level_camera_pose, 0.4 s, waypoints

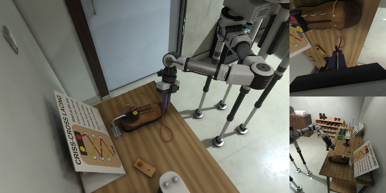R 60 784 574, -11 88 -46, 76 38 53, 6. Camera 1734, -4 78 63, 100 6 0
R515696394489588454576538553006

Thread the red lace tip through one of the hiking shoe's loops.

R507702399504584446567538564000
